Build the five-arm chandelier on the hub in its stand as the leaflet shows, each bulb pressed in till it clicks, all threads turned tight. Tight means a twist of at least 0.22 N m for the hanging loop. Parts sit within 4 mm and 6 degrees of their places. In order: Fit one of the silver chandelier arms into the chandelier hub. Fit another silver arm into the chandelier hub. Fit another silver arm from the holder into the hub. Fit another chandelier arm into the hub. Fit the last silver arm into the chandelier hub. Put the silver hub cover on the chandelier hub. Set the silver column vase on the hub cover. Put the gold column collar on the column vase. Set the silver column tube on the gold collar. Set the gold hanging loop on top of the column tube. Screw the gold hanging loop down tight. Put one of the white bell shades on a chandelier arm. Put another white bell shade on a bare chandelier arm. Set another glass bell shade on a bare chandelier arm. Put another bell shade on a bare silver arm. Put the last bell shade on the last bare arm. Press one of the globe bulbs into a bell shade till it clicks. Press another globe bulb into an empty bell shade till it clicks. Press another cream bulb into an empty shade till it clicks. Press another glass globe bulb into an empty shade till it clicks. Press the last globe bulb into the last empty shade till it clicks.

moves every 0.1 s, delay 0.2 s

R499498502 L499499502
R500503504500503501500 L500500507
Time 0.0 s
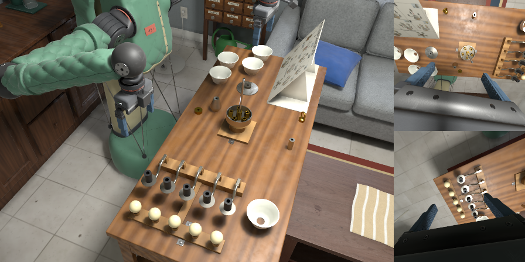C546 R456680433500600500553500585110e347672477 L560666530500600500447500415110e574630656

R501509507501507502500e505504497 L501501515
R503519511502512503500e507511495 L504504526
R505529515504517504500e506513495 L505507536
R505537519505522505500 L506509545
R506541522506525506500 L506509551
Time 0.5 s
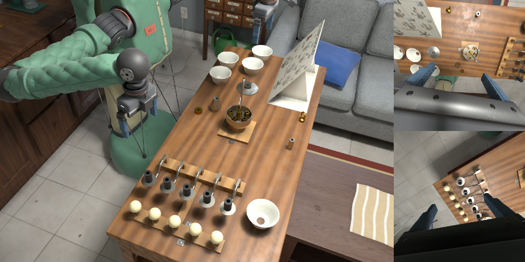C546 R457688437496600504566500575110e348676476 L561668540500600500447500415110e578631665

R505544523507527506500 L507511555e514509543
R506543522508527504460 L507510553e511508543
R506543522509527503460 L506510553e511511542
R507543522509526503460 L506511553e510514543
R508543522509526502460 L507511553e508514544
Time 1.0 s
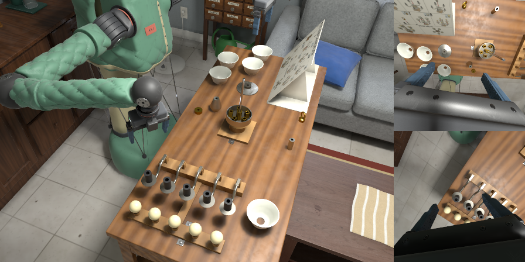C546 R461712448493598521594500534082e347683476 L565674567500600500447500415110e585634692

R508544521510527501472 L508511554e506515545
R509543521510527500500 L507510555e504515546
R509541519509526499500 L506511553e502516545
R507537516508523499500 L506511553e500517545
R506533512507520498500 L507511554e498518547
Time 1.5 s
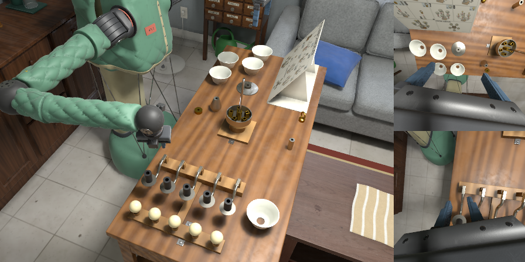C546 R466736458505592538599500486036e342691477 L570681595500600500447500415110e588641720

R505523508505515498500 L507510554e496519546
R502516505503511499500 L507510552e495520545
R501508503501506499500 L506509546e494518539
L505508538e494515531
R500499501 L504506529
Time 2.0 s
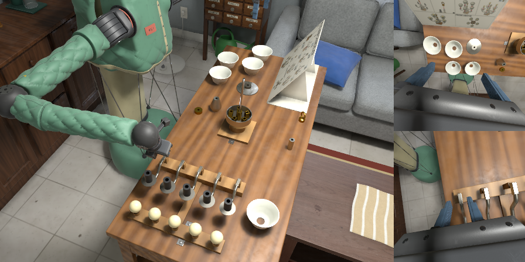C546 R468748462518589543592500461036e338697479 L574687622500600500447500415110e585651747

R500499500500500500500 L503503520
L501501512
L500500506
hold
hold
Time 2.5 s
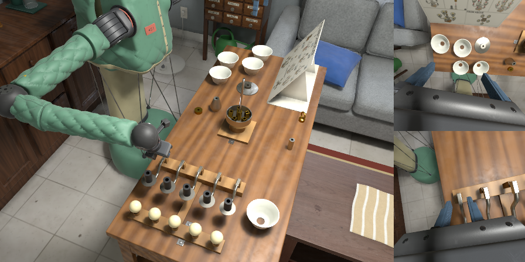C546 R468749462518589543592500461036e338697479 L575690631500600500447500415110e582655756

hold
hold
R499497502
R499496503 L499498502
L499497503
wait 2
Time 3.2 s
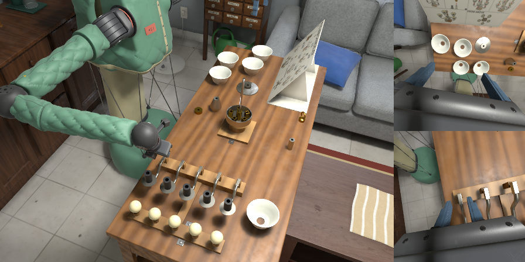C546 R468748462518589543592500461036e338697479 L575689632500600500447500415110e582655756

hold
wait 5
R500504501
R500510501
R500514501
R499515502
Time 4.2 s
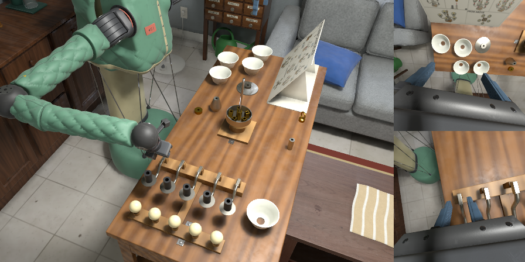C546 R468751462518589543592500461036e338697479 L575689632500600500447500415110e582655756

R499512502
R499509502
hold
R500499501
R500498501500500500464
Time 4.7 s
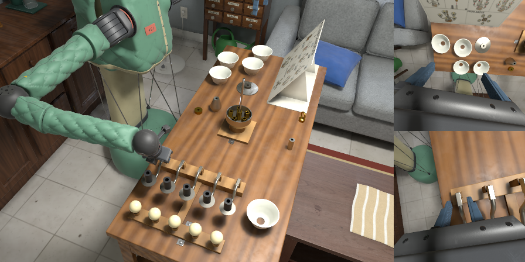C546 R468757462518589543592500461036e338698479 L575689632500600500447500415110e582655756

hold
hold
hold
hold
hold
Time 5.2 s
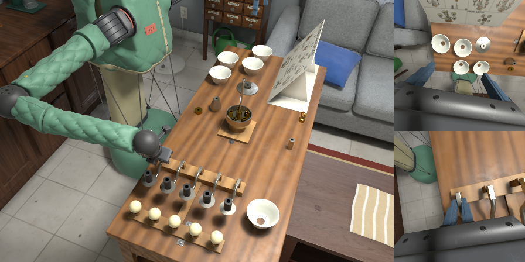C546 R468757462518588543592500461011e339698479 L575689632500600500447500415110e582655756

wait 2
R499492501
R499485501
R499476501
R500472501499501500500
R505478505499509500500
R511485511500518500500
R517491518500525500500
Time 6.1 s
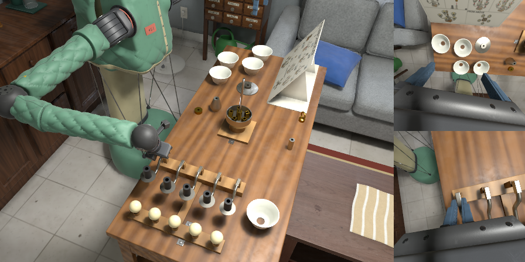C546 R469748462519589542591500459011e337698479 L575689632500600500447500415110e582655756

R521492523499527500500
R525492528500528500500
R527491529500527500500
R528492530500527500500
R528493530499528500500
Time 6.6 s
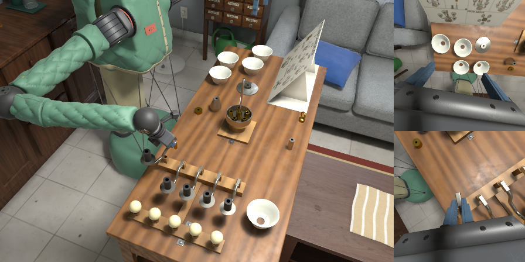C546 R480744473536589529563500422011e336699480 L575689632500600500447500415110e582656756

R528493531499528500500
R529492531500528500500e526482487
R528492531500527500500e533480486
R529492531500528500500
R528491531500528500500
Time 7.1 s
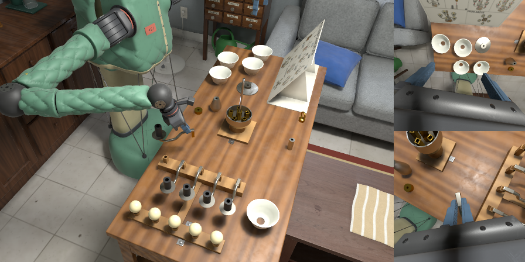C546 R495741489545589507516500401011e347691475 L575689632500600500447500415110e582656756

R528492531500528500500
R528492532500528500500
R527491532500528501500
R527491533500527501500
R527491534500527500500e577463498
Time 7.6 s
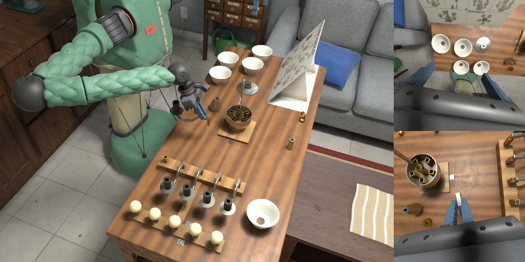C546 R511738505543589484465500406011e374675468 L575689632500600500447500415110e582656756

R526493533501528500500e578464503
R527493532501529500500e581468508
R529495529501528500500e581474513
R530496525500528500500e578479516
R531498521500528500500e573484518
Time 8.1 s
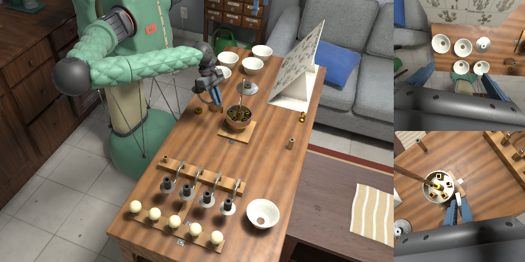C546 R526735521529589466424500435011e414658470 L575689632500600500447500415110e582655756

R530500518501528500500e567490520
R528502514501527500500e559495520
R523503510501525500500e550499518
R516503507500522500500
R509503503500518499500
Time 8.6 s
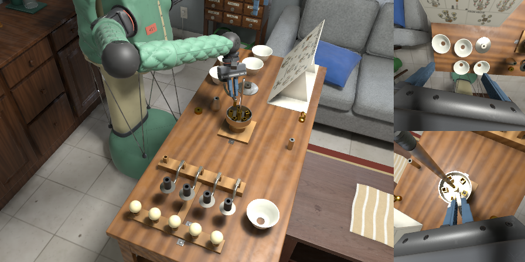C546 R543735531508590456402500481011e446651479 L576689632500600500447500415110e582655756

R504503501501514499500
R500501500501509500500
R499500500
R499499501500501500500
hold
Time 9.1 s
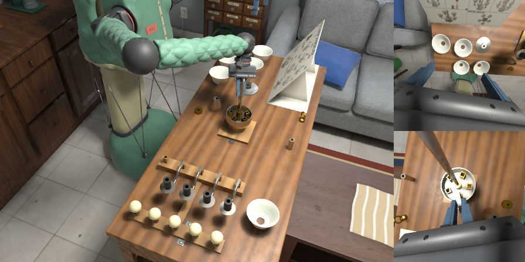C546 R547737532496590456400500508011e453652482 L575689632500600500447500415110e582655756

hold
hold
hold
R498499499
R497499498
R497499498
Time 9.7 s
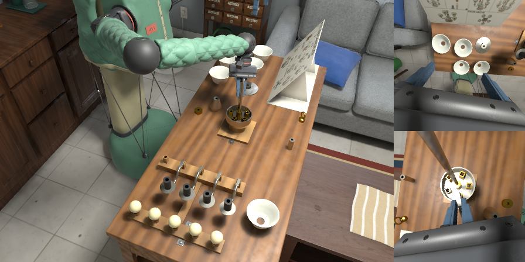C546 R547737532496590456400500508011e453652482 L576689632500600500447500415110e582655756

hold
hold
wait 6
R499499501
R500501502
R500502502
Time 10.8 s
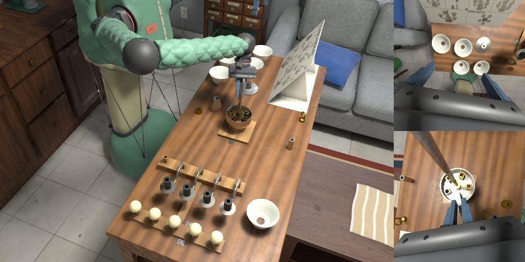C546 R547738532496590456400500508011e453652482 L576689632500600500447500415110e582655756

R499502501
R499502500
R499501500
R499501500
R498501500
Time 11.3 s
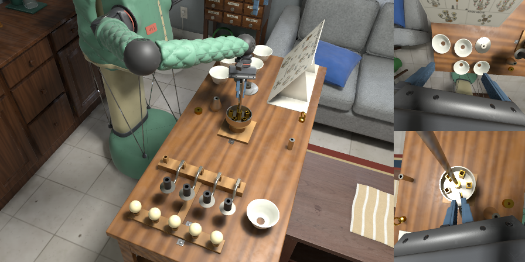C546 R547739533496590456400500508011e454653482 L576689632500600500447500415110e582655756

R498502500
R499503499
R499504499
R499504499
R498505499
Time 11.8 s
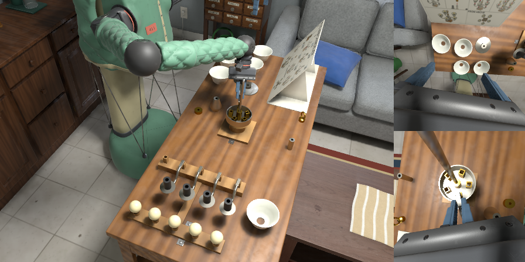C546 R547741533496590456400500508011e455654482 L576689633500600500447500415110e582655756

R498505499
R498505499
R498505499
R499505499
R499504499e506503502
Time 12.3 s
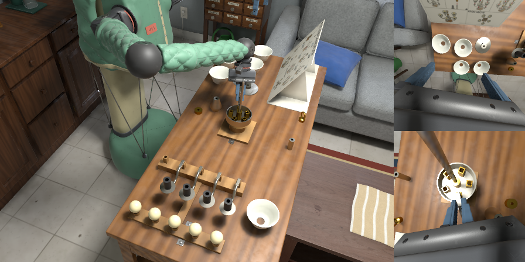C546 R547744533496590456400500508011e455656481 L576689632500600500447500415110e582655756

R498504499e505503502
R498503499e505504501
hold
hold
hold
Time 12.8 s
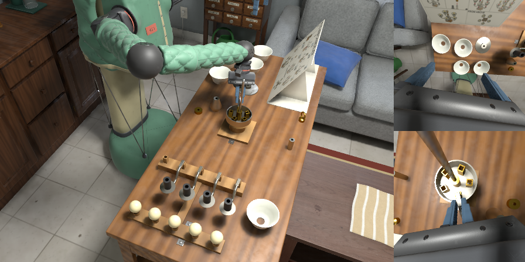C546 R547747533496590456400500508011e456656481 L576689632500600500447500415110e582655756

hold
R499499499500500500521
hold
hold
hold
R498495502
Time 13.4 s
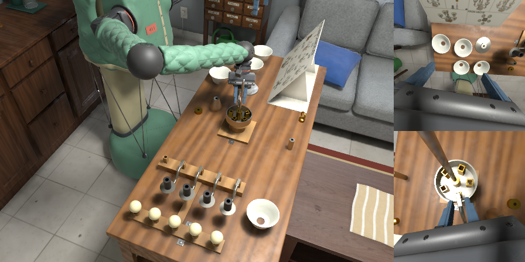C546 R547747532496590456400500508032e456657481 L576689632500600500447500415110e582655756

R499487506
R498482508502501499500
R494485506507504499500
R483490500513506499500
R468492493516507498500
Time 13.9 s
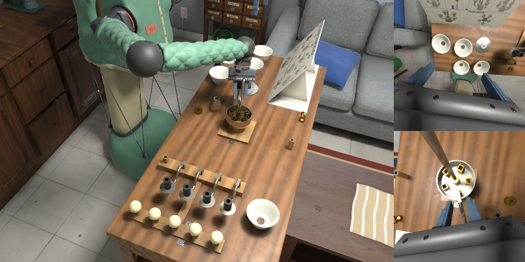C546 R547742535496592460401500510032e454655481 L576689633500600500447500415110e582655756

R458492484515507497500e443516475
R455494475513506498500e437517477
R458497467512505498504e435520480
R468501459510505498500e440523484
R475502452508504499500e448522489
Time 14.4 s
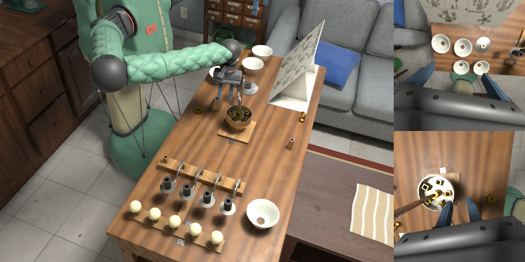C546 R527739525497599486402500522036e421663469 L575689632500600500447500415110e582655757

R481504449507504499500e457520493
R484504447506504498500
R484503448505503498500
R484503447505503499500
R486503448505503499500e476511500
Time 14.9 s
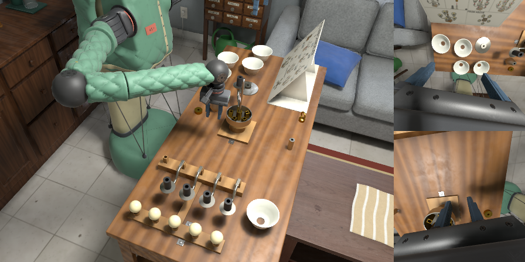C546 R516741498500600499404500529036e394674465 L575689632500600500447500415110e582655756

R487504448505503498500
R486504447505503498500
R486504448505503498500
R487504450505503498500
R488505453505503498500e495505500
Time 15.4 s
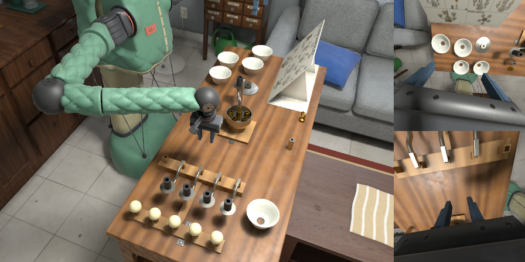C546 R508744469503599510406500534036e380681466 L575689632500600500447500415110e582656756

R491505461504503498500
R493505470502502499500
R495505480502502499500
R497503489
R498501496
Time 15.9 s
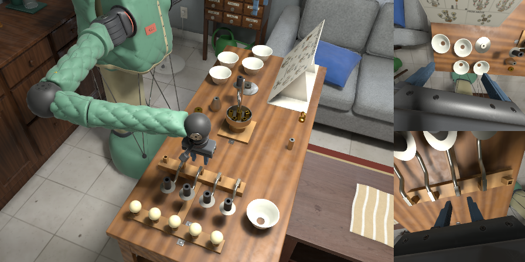C546 R503748449507598517408500538036e375684466 L575689632500600500447500415110e582655756

hold
hold
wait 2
R500498502
R501497503
R501497503
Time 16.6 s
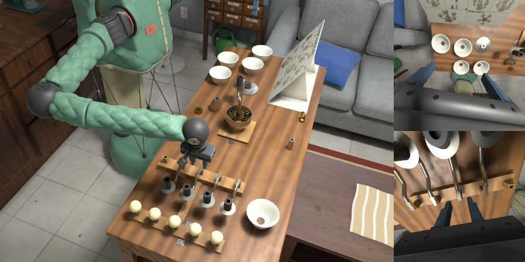C546 R503749448507598517408500539036e375685466 L575689632500600500447500415110e582655756

hold
hold
hold
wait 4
R500505501
R500512502
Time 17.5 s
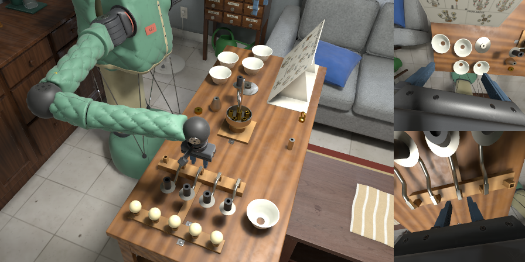C546 R503748449507598517408500538036e375685466 L575689632500600500447500415110e582655756

R500517502
R500518502
R500515502
R500510502
hold
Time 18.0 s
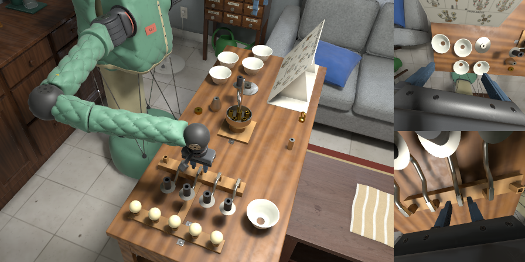C546 R504757449507598517408500538036e376687466 L575689632500600500447500415110e582655756

hold
R500498501500500500464
hold
hold
hold
hold
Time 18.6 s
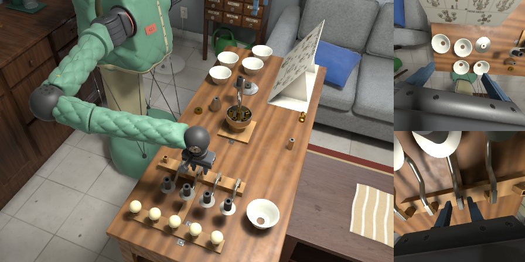C546 R504759449507598517408500538026e377687466 L575689632500600500447500415110e582655756

R500498501
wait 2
R500492501
R500485501
R499476501e504492500
R500470501500499500500e506489500
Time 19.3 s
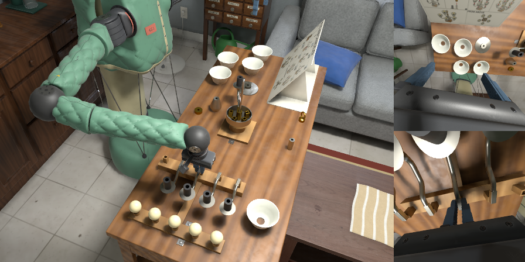C546 R504757449507598517408500538011e376687466 L575689632500600500447500415110e582655756

R504466506500491500500
R511468513499482500500
R519473523499476500500
R526478530499473500500
R530484535499472500500
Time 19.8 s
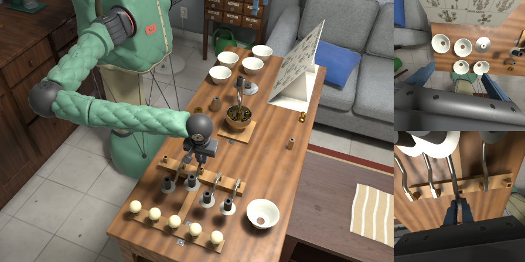C546 R507742452504598518402500521011e381681466 L575689632500600500447500415110e582655757

R533488539499472500500e546486499
R534491540500473500500
R534492540500473500500
R535494540499472500500
R533495538499473500500e551491505
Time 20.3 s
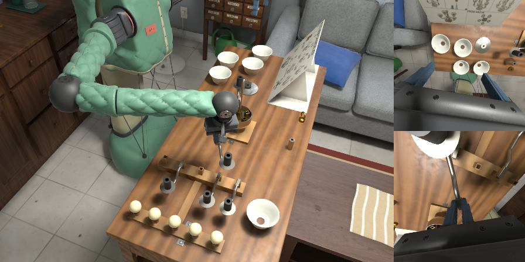C546 R524736471495598518405500470011e403675465 L575689632500600500447500415110e582655756

R533496539500473499500
R533497539500473499500
R532499539499473499500
R533499539499472499500
R531499539500473499500e549497513
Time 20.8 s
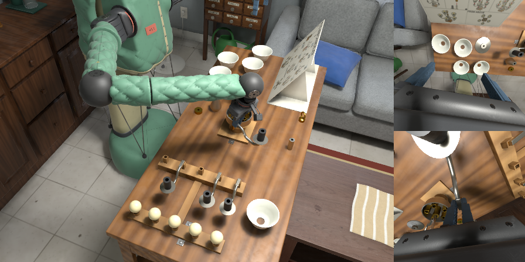C546 R543735492487598512432500427011e427672468 L575689632500600500447500415110e582655756

R530499540500473499500e549497515
R523500537500473499500e542499514
R515501535500473499500
R506501530500474499500
R499503526500474499500
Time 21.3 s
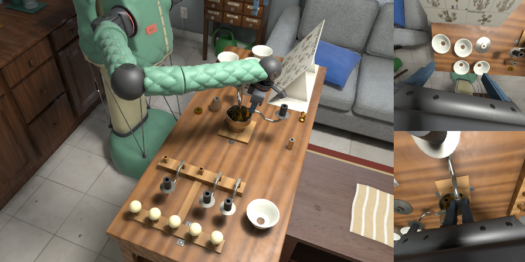C546 R558736512483599504476500403011e447670474 L576689632500600500447500415110e582655756

R495503517500478499500
R495503511500482499500
R496503504500488499500
R498503501501491499500
hold
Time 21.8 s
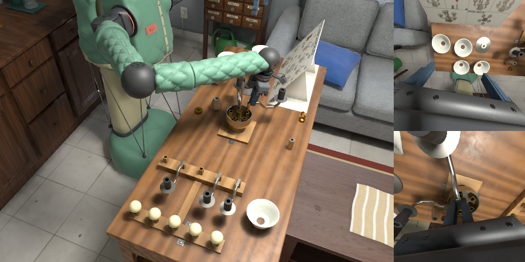C546 R558738522484599497517500401011e450671475 L575689632500600500447500415110e582655757

hold
R498498500
hold
hold
hold
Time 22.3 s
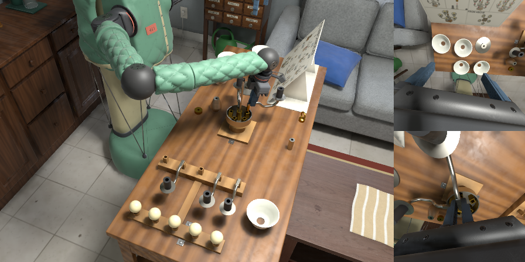C546 R558739522485599497523500403011e450672475 L576689632500600500447500415110e582655757

hold
R498499499
hold
R498499499
hold
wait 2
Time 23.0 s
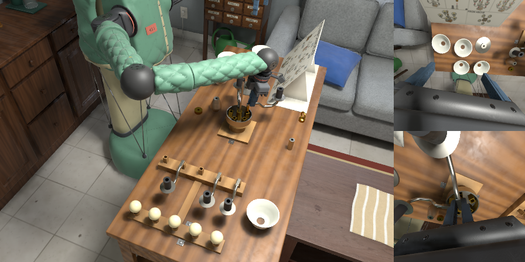C546 R558739522485599497522500403011e450672475 L576689632500600500447500415110e582655757

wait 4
R499499500
R500501500500499500500
R500503500
R500503500500499500500
R499502500
R498501500
R498501500
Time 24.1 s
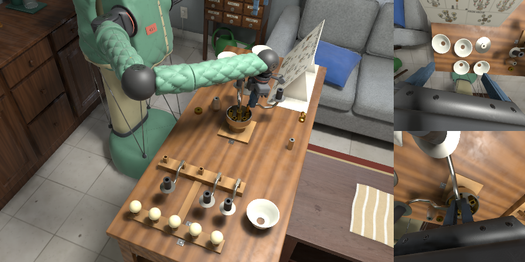C546 R558741522484599497524500403011e451673475 L576689632500600500447500415110e582655757

R499500500
R499501500
R499502500e505501502
R499503500
R499503500
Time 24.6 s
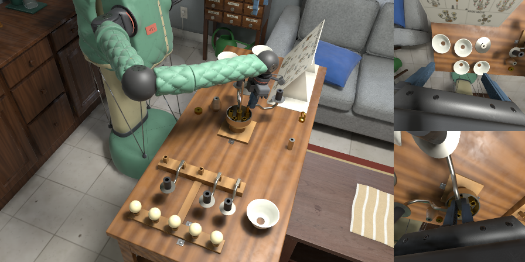C546 R558743522484599497524500403011e451673475 L576689632500600500447500415110e582655757

R498505500
R499505500
R499504500
R499504500
R499504500
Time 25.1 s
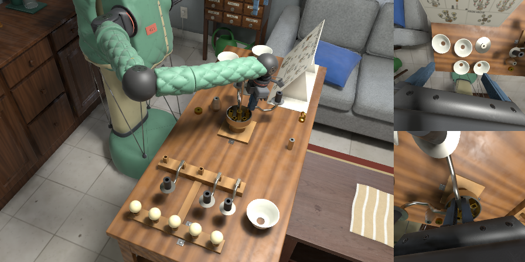C546 R558746522484599496524500403011e451674475 L576689632500600500447500415110e582655756

R499504500
R499504500
R498504500
hold
hold
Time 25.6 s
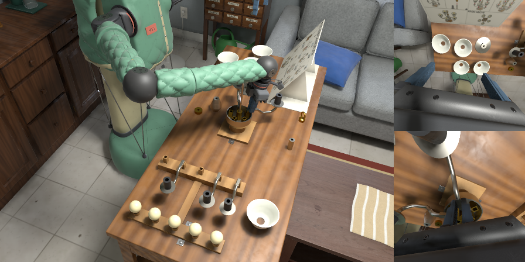C546 R558749522484599496524500403011e451675475 L576689632500600500447500415110e582655756

R499500500500500500521
hold
hold
hold
R499495500
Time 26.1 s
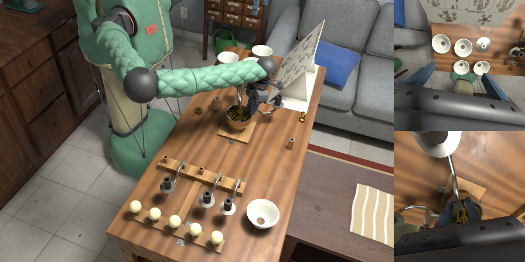C546 R558749522484599496524500403032e452676475 L576689632500600500447500415110e582655756

R500487500
R502479499500498500500
R505478494500494499500
R506479485500489499500
R505481469501485498500
